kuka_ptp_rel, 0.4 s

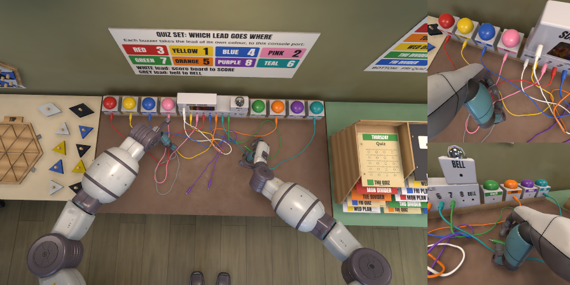R joints 91 39 -98 85 28 -52 121, 873 -179 -1, 26 34 -90, 80 -61 0, 10, tips 25 37 133, 26 80 135, 9 54 93. L joints 98 35 -87 68 81 -73 86, 863 181 94, -26 -54 -80, -57 -58 58, 10, tips 24 -36 133, 26 -80 135, 9 -55 93. Torso joints 493. Base. Camera 627 -4 1236, 22 0 -98, 2 -100 1

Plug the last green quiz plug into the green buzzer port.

R: PTP_REL {A1 0.10, A2 0.10, A3 0.09, A4 0.19, A5 0.13, A6 -0.14, A7 -0.12}
R: GRIP(4.6)
R: SET_thumb({thumb_x 0.2, thumb_y 3.7, thumb_z -0.1})
R: SET_index({index_x 0.6, index_y -4.1, index_z 0.7})
L: GRIP(10.9)
